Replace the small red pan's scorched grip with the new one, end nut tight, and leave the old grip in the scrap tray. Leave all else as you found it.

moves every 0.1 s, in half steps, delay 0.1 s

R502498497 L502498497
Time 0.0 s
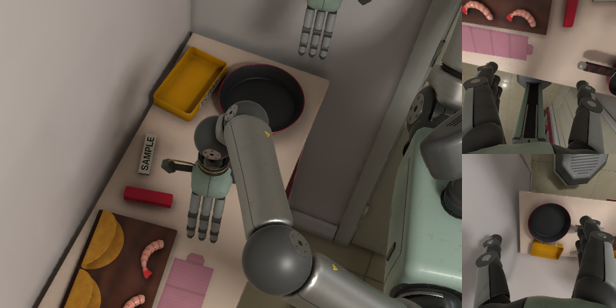C558 R571823533500600499481499402126t500425645i523574647m500574647r477574647e646740515 L515842431500600500519500598126t500576645i523426647m500426647r477426647e537753360

B500505503
B500517511
B500532521
B499544530
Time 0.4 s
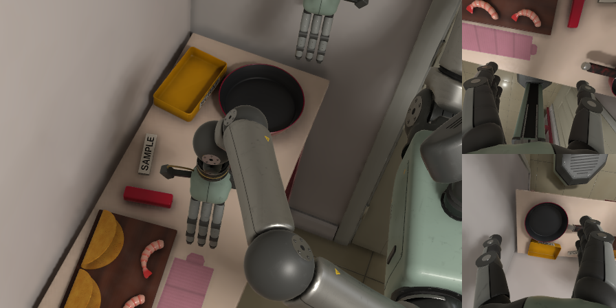C558 R567824529500600498483498401126t500425645i523574647m500574647r477574647e644740512 L514841425500600499517501599126t500576645i523426647m500426647r477426647e537753355

B499553535
B499554536
B499550533
B499540527
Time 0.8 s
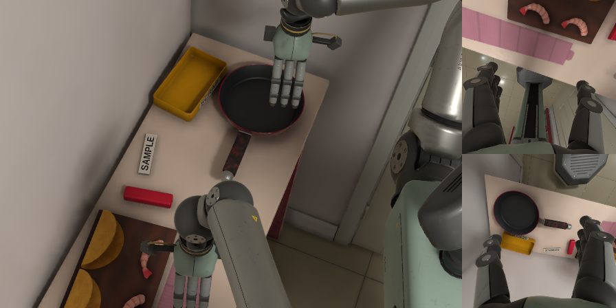C558 R550823495500600500494500400126t500425645i523574647m500574647r477574647e629740491 L508841387501600500506500600126t500576645i523426647m500426647r477426647e539753324

B500526518
hold
L501500510
hold
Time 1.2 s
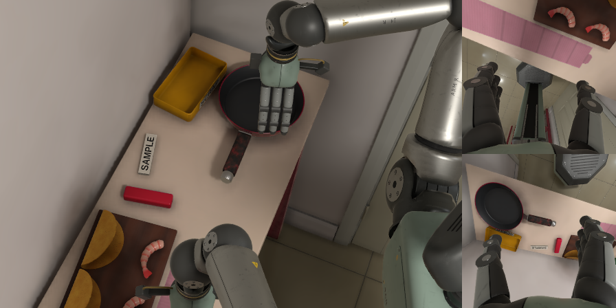C558 R545823483500600500498500400126t500425645i523574647m500574647r477574647e622740479 L508841372500600500502500600126t500576645i523426647m500426647r477426647e541753307

hold
hold
hold
hold
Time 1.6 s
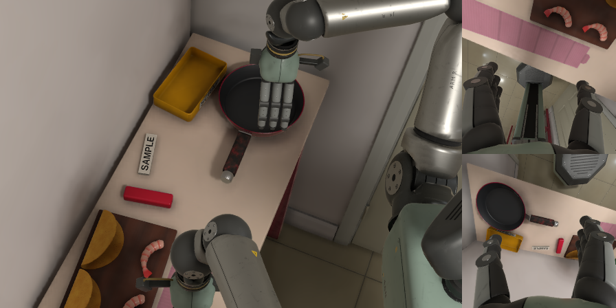C558 R545823485500600499498499400126t500425645i523574647m500574647r477574647e622740479 L508842375500600500502500600126t500576645i523426647m500426647r477426647e541754308

hold
hold
hold
hold
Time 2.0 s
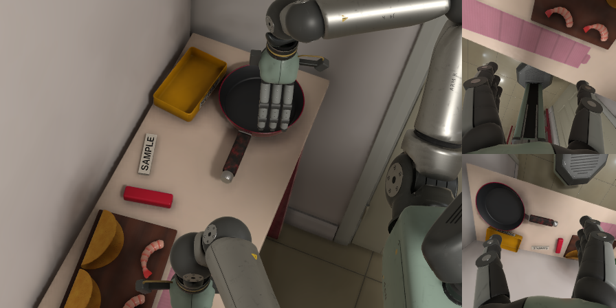C558 R545823485500600499498499400126t500425645i523574647m500574647r477574647e622740479 L508842375500600500502500600126t500576645i523426647m500426647r477426647e541754308

Li500495498r500495498
Li500487494r500487494
Li500477487r500477487
hold
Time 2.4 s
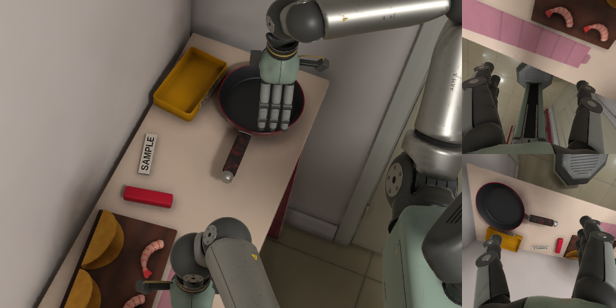C558 R545823484500600499498499400126t500425645i523574647m500574647r477574647e622740479 L508842374500600500502500600126t500576645i523418643m500426647r477418643e541754308

Li500485489r500485489
Li500491493r500491493
hold
hold
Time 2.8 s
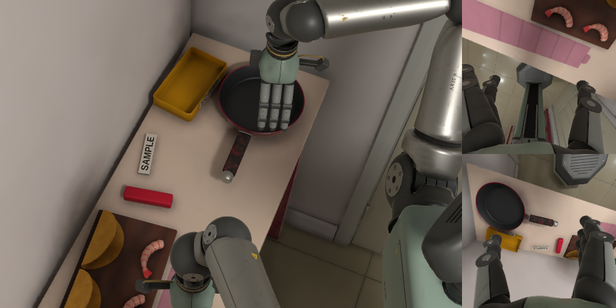C558 R545823485500600499498499400126t500425645i523574647m500574647r477574647e622740479 L508842374500600500502500600126t500576645i523398630m500426647r477398630e541754308

R500506497500492500500t500501500i500499500m500499500r500499500 L505500509506502497500t500498500m500502500
R496516496500482500500t500505500i500495500m500495500r500495500e486516520 L506504524513502496500t500495500m500505500
R488532495500468500500t500508500i500492500m500492500r500492500e478526533 L509508549523504493500t500492500m500508500
R483548496500456500500t500510500i500490500m500490500r500490500e473524530 L513512569533508489500t500490500m500510500
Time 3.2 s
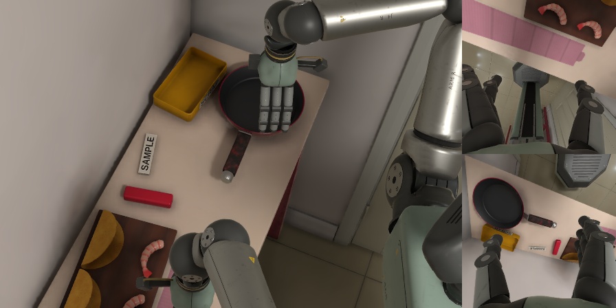C558 R544826484500600499508499400124t500428645i523570647m500570647r477570647e621742481 L508842379503600507503493600125t500572645i523398630m500430647r477398630e540755307

R481558493501446501500t500510500i500490500m500490500r500490500e468518521 L516516585540510488500t500490500m500510500
R478564490501440501500t500508500i500490500m500490500r500490500 L517518594547510487500t500491500m500510500
R479564492500440500500t500507499i500489499m500489499r500489499 L519516596549510489500t500493500m500511500
R478564493500438500500t500506499i500489499m500489499r500489499 L519516596549510489500t500494500m500511500
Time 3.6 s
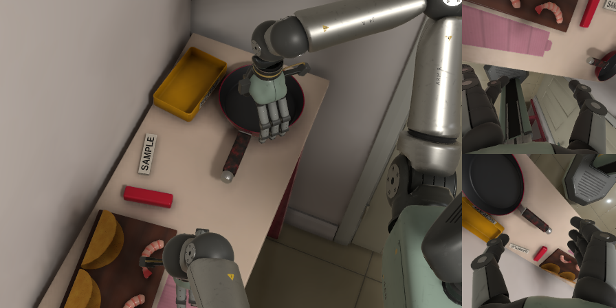C558 R539840484500600499548499412101t500439646i523557647m500557647r477557647e614746486 L512846399513592536509463592101t500561646i523398630m500443647r477398630e532767303

R478566493501436501500t500506500i500489500m500489500r500489500 L520518600552510489500t500494499m500511499
R479564495501440501500t500507499i500490500m500490500r500490500 L518520599550508490500t500493499m500511500
R481560493500442500500t500508499i500489500m500489500r500489500 L520520600551508492500t500492499m500511500
R483552493499450501500t500510500i500489500m500489500r500489500 L520520600551506492500t500492500m500511500
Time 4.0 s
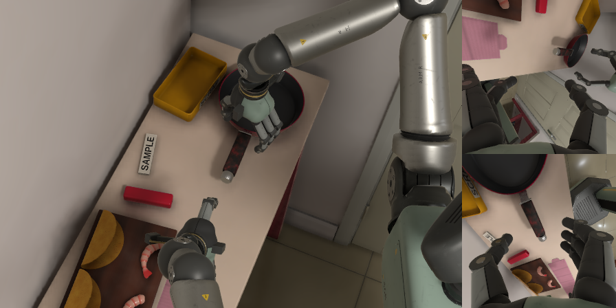C558 R534855483501600500583499444081t500446645i523544646m500544646r477544646e604750489 L516850422524572565510431572080t500554645i523398630m500456647r477398630e525786301

R488536495500464503500t500510500i500495500m500495500r500495500 L520520600553506493500t500491500m500512500
R495520497501478501500t500510500i500495500m500495500r500495500 L520520597551506494500t500491500m500505500
R499508496501490501500t500510500i500496500m500496500r500495500 L522518590547504496500t500491500m500505500
Rt500510500i500496500m500496500r500496500 L518518580541502495500t500491500m500503500
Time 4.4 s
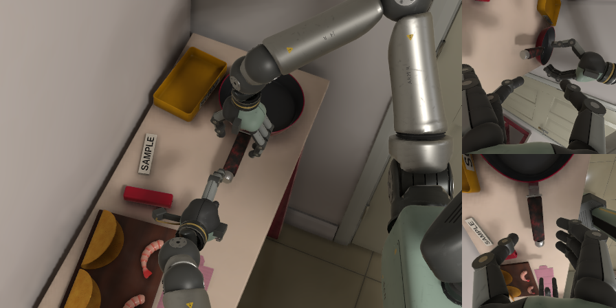C558 R531863482500600500594500466062t500456645i523536646m500536646r477536646e598752490 L519854444531541585509409541060t500545645i523398630m500467647r477398630e522810308

R503496497500500500500t500504500 L514512557531500496500t500490500
Rt500514498i500491499m500491499r500492499 L509508535520500498500t500499500m500502500
Rt500502500i500499500m500499500r500499500 L505502514t500492499i500501500m500515497r500501500
Rt500504500i500499500m500499500r500499500 Lt500498500i500499499m500501500r500499499
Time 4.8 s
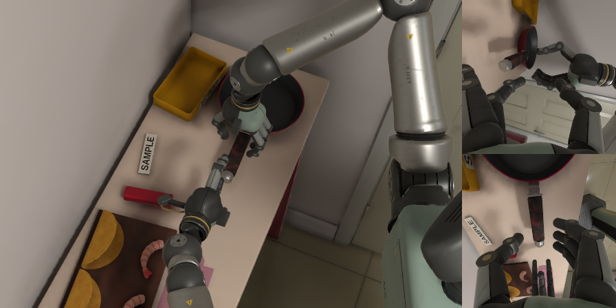C558 R531863482500600500594500466045t500467644i523530646m500530646r477530646e598752490 L521856456533523592507403522050t500537645i523399630m500470647r477399630e524825316

Rt500498501i500503501m500503501r500503501 Lt500495500
Ri500502500m500502500r500502500
Li500496497r500496497
Ri500501500m500501500r500501500
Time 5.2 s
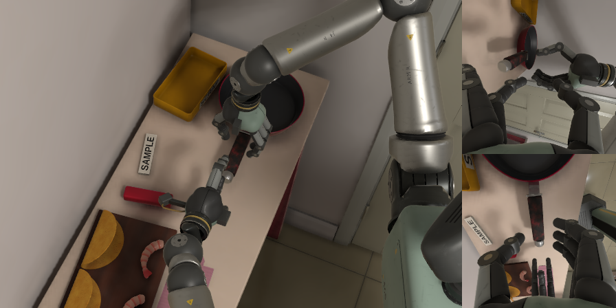C558 R531863482500600500594500466048t500466645i523532647m500532647r477532647e598752490 L521856456533523592507403522044t500533645i523400631m500471647r477400631e525825317

L503496495i500498498m500499500r500498498
R504496496
hold
hold
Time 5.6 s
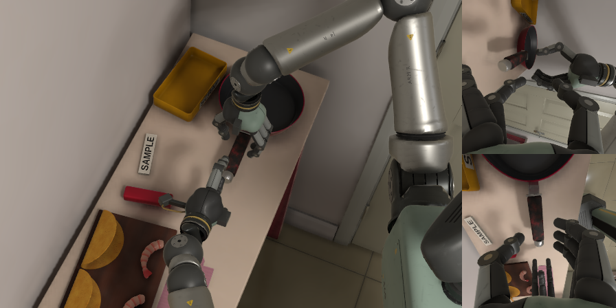C558 R531862482500600500594500466049t500466645i523533647m500533647r477533647e598752490 L521856456533523592507403522044t500532645i523397629m500470647r477397629e525825316

R501498499
hold
R501502499
R501508499
R501522501
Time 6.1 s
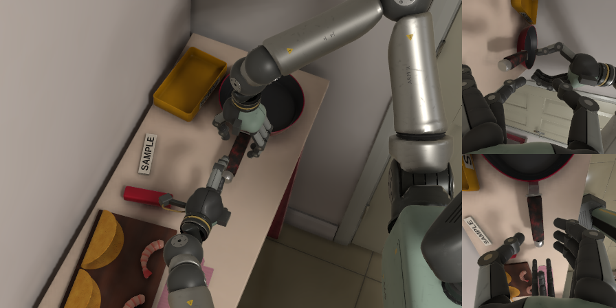C558 R531863482500600500594500466049t500466645i523533647m500533647r477533647e598752490 L522856456533523592507403522044t500532645i523397629m500470647r477397629e525825317

R500538503
R500550503
R501552501e471522510
R503542500 L503498497
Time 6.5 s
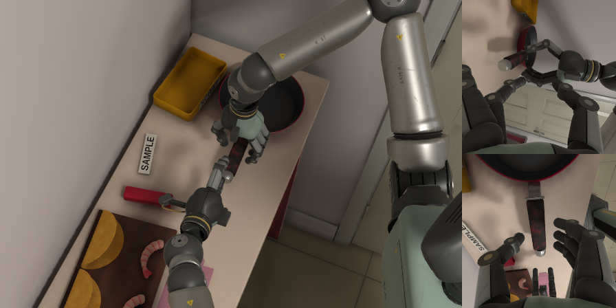C558 R531873483500600500594500466049t500466645i523533647m500533647r477533647e594756492 L522856456533523592507403522044t500532645i523397629m500470647r477397629e525825317

R501524499
R503512497
R503504497
hold
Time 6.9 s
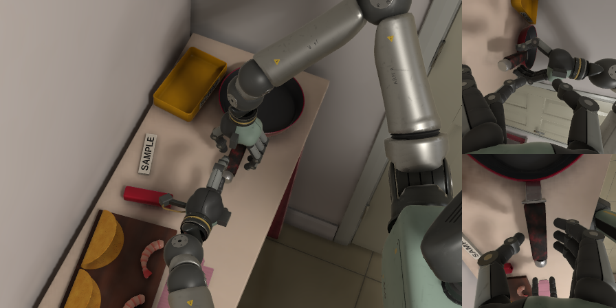C558 R531878483500600500594500466049t500466645i523533647m500533647r477533647e591759493 L522856456533523592507403522044t500532645i523397629m500470647r477397629e525825316

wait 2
R500500497t500504500i500496500m500496500r500496500
R499502499t500505500i500495500m500495500r500495500
R500502500t500506500i500495500m500495500r500495500
R501500499t500506500i500495500m500495500r500495500
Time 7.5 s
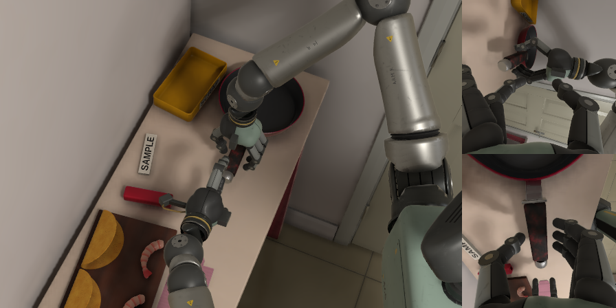C558 R530879483500600500594500466044t500468645i523530647m500530647r477530647e590759494 L522856456533523592507403522044t500532645i523397629m500470647r477397629e525825316

Rt500506500i500495500m500495500r500495500
Rt500506500i500495500m500495500r500495500
Rt500506500i500495500m500495500r500495500
Rt500506500i500495500m500495500r500495500
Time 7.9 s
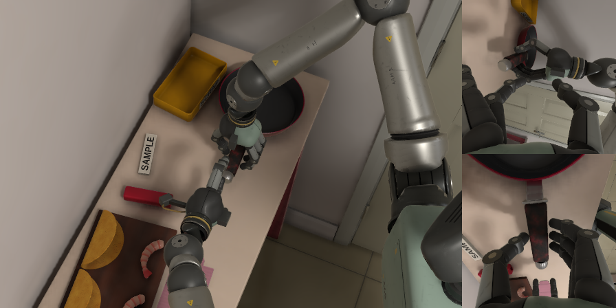C558 R530879483500600500594500466032t500474645i523524647m500524647r477524647e590759494 L522856456533523592507403522044t500532645i523397629m500470647r477397629e525825316

Rt500501500i500495500m500495500r500495500
Rt500506498i500498499m500498499r500498499
Rt500516494i500493498m500493498r500493498
Rt500526488i500488496m500488496r500488496
Rt500528487i500486495m500486495r500486495
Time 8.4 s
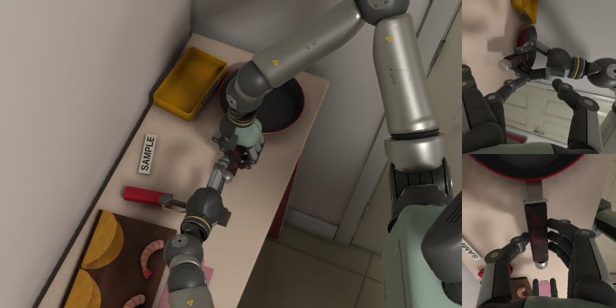C558 R530879483500600500594500466025t500478645i523521647m500521647r477521647e590759494 L522856456533523592507403522044t500532645i523397629m500470647r477397629e525825316

R503496497499500501500i500485495m500485495r500485495
R503488500497500503500
R504478504493500504500
R505464509487500506500
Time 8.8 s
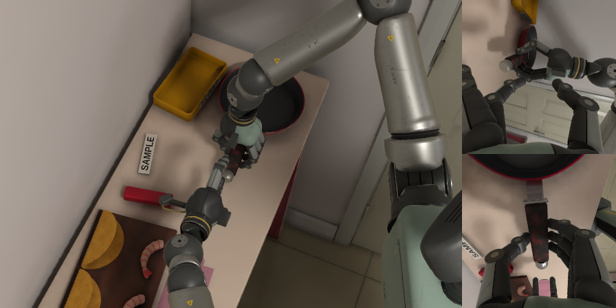C558 R530878483499600498594500466024t500479644i523521646m500521647r477521647e591760494 L522856456533523592507403522044t500532645i523397629m500470647r477397629e525825316

R509454513483500508500
R510448515480500507500
R509450516481500506500
R506460513486500505500
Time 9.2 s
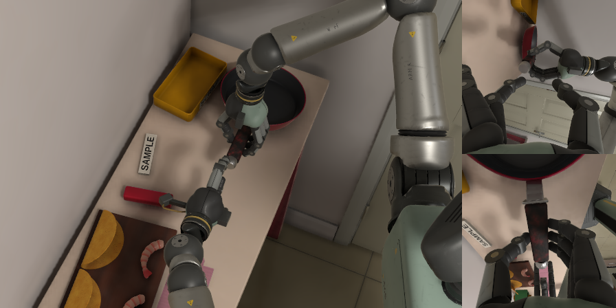C558 R532869487494599484594500466024t500479644i523521646m500521647r477521647e603760497 L522856456533523592507403522044t500532645i523397629m500470647r477397629e525825316

R505474509490500504500
R503486503
hold
R503496497
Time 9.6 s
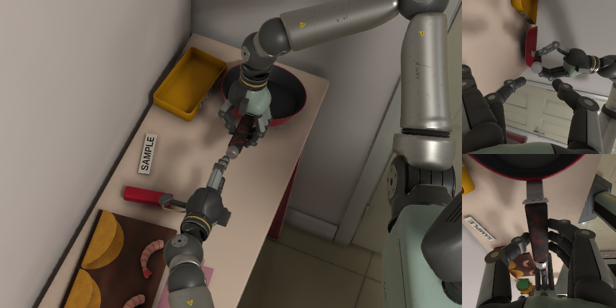C558 R532864488492597478594500466024t500479644i523521646m500521647r477521647e609760497 L522856456533523592507403522044t500532645i523397629m500470647r477397629e525825316

hold
L504498499501500501500t500498500m500501500
L504500502505502509500t500496499i500501501m500505499r500501501
L507502507507506520500t500499500i500501500m500501500r500501500
L509506516515510540500
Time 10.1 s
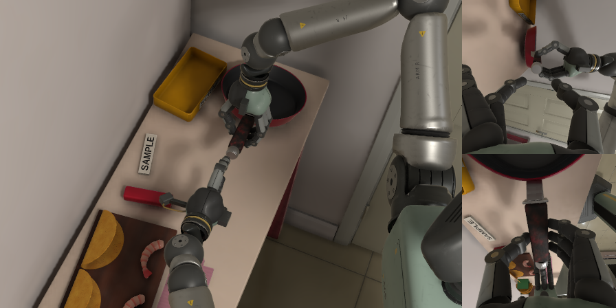C558 R532864488492597478594500466024t500479644i523521646m500521647r477521647e609760497 L522856457533523592512403520040t500530645i523397629m500473646r477397629e525825317

L511508525521514559500i500499500r500499500
L514512531524518569500
L514510533526518574500
L514508533524518572500
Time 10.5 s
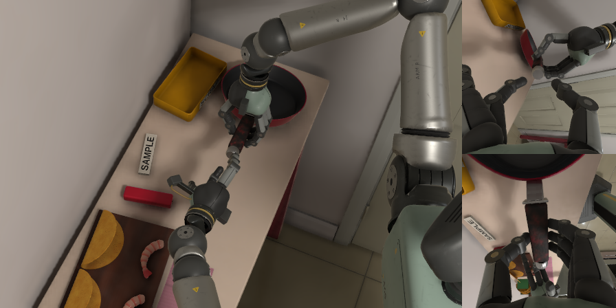C558 R532864488492597478594500466024t500479644i523521646m500521647r477521647e609760497 L524859463533523591555417501041t500530645i523397629m500472647r477397629e525822323

L514506531522516564500
L512504522517512546500
L508502512511506528500
hold
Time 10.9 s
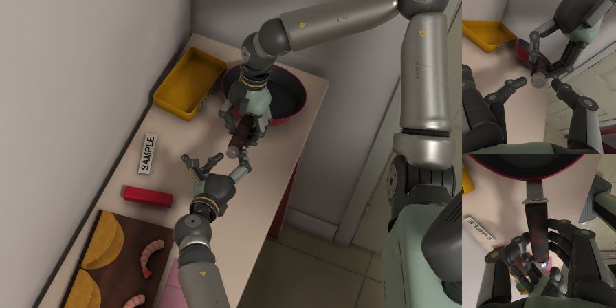C558 R532864489492597478594500466024t500479644i523521646m500521647r477521647e609760497 L526861469533523591583447483041t500530645i523397629m500472647r477397629e527819332

L504498499
L503496497500500500500
hold
hold
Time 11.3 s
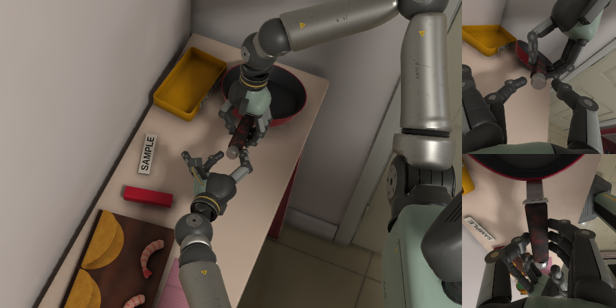C558 R532864488492597478594500466024t500479644i523521646m500521647r477521647e609760497 L527861470533523591585451482041t500530645i523397629m500472647r477397629e527818333

hold
Lt500497500m500503500
L501500499t500495500m500505500
Lt500495500
L503498497t500495500m500505500
Lt500495500m500505500
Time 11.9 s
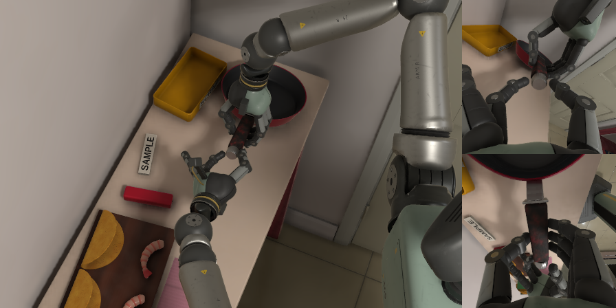C558 R532864488492597478594500466024t500479644i523521646m500521647r477521647e609760497 L526861470533523591585450482033t500526645i523397629m500476647r477397629e527818333

L502496496500498497500t500495500m500505500
L502498496497498494500t500495500m500505500
L503498497498498491500t500495500m500501500
L501498499494496484500t500495498i500501501m500509497r500501501
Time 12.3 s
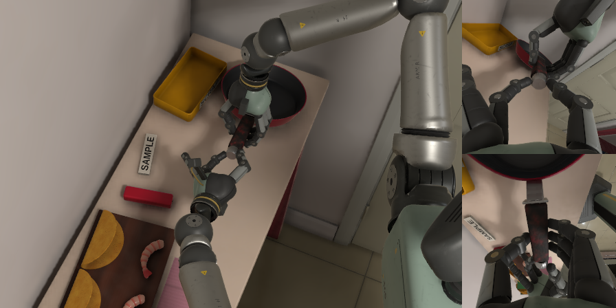C558 R532864488492597478594500466024t500479644i523521646m500521647r477521647e609760497 L526861470533523591583448483025t500522645i523397629m500480647r477397629e527819332

L503498497491494475500t500484494i500505504m500525489r500505504
L503498497489492470500t500475488i500506505m500539478r500506505
L503498497489492470500t500473486i500506505m500540476r500506505
L503496497494496481500t500472486i500506505m500540476r500506505
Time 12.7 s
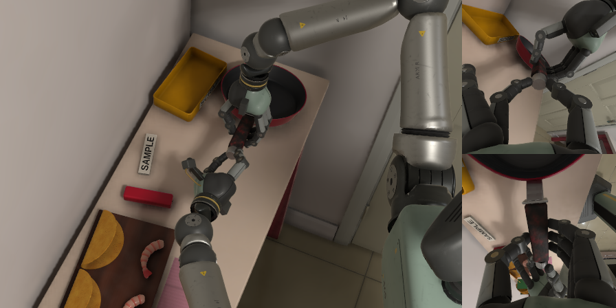C558 R532864488492597478594500466024t500479644i523521646m500521647r477521647e609760497 L526861470533523591572431491020t500520644i523402633m500482646r477402633e527821332

Li500506505r500506505
Rt500526489 Li500507505r500507505
Li500507504r500507504
Li500506504r500506504
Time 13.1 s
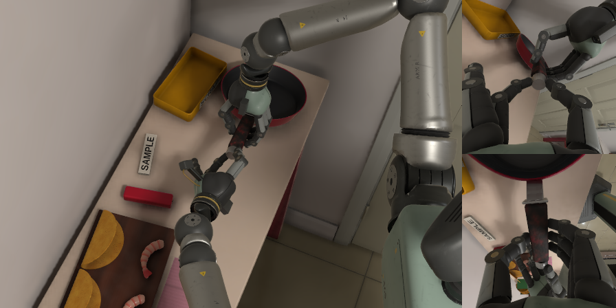C558 R532864488492597478594500466024t500479644i523521646m500521647r477521647e609760497 L526861470533523591568427493020t500519644i523409639m500482646r477409639e527821332

Li500506504r500506504
L502498496495496486500i500506504r500506504
L502498496485490457500i500503502r500503502
L503498497477484432500
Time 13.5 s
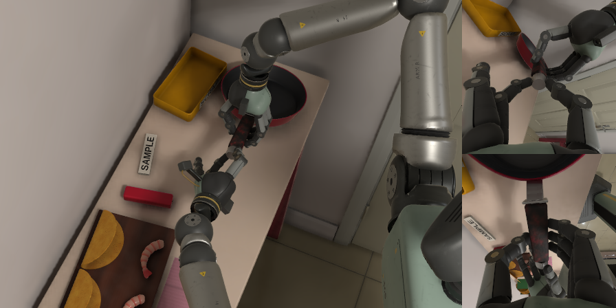C558 R532864488492597478594500466024t500479645i523521646m500521647r477521647e609760497 L527861470533523591562422497020t500519644i523416643m500482646r477416643e527822331

L501498499469478415500i500499499r500499499
L502498496466476407500
L502498496467476406500
L503498497466476405500i500501500r500501500
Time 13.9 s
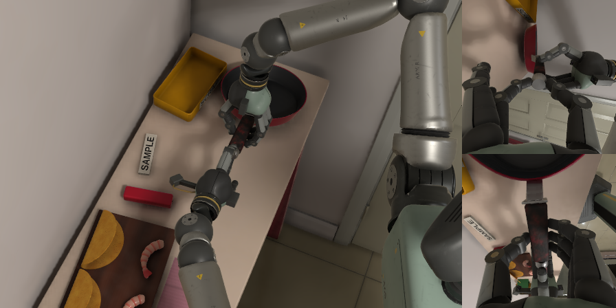C558 R532864488492597478594500466024t500479645i523521646m500521647r477521647e609760497 L526861470533523591500403525020t500519644i523416643m500482646r477416643e528829330

L503498497466476405500i500503501r500503501
L501498499466476405500
L501498499466476405500i500504502r500504502
L503498497466474405500
